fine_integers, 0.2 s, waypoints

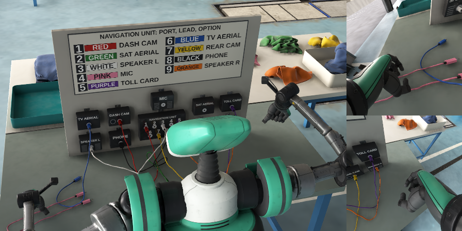R 456 -391 257, 12 40 -91, 62 -75 -25, 9, tips 18 30 106, 17 65 108, 7 43 74, -10 40 66, -22 39 59. L 415 515 20, 13 -29 -95, -90 -43 0, 14, tips 17 -27 106, 17 -68 108, 6 -43 74, -10 -40 66, -21 -39 60. Base. Camera -829 367 1272, 79 -23 -57, -25 -97 3
45645,-39139,25677,-26220,-8764,-3452,947,1758,2966,10634,1748,6490,10783,667,4337,7368,-973,4009,6599,-2153,3932,5939,41453,51460,1975,24796,-15700,4078,1386,1708,-2663,10649,1743,-6753,10759,629,-4346,7385,-1011,-4039,6580,-2114,-3946,5964,0,0,0

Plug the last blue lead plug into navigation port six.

45723,-39148,25636,-26218,-8762,-3443,1025,1664,2902,10626,1838,6487,10751,666,4422,7303,-983,3998,6530,-2147,3884,5962,42963,50153,-818,24851,-15672,4034,1374,1704,-2647,10649,1748,-6711,10751,627,-4427,7316,-1001,-3979,6536,-2152,-3930,5978,9,-1,2
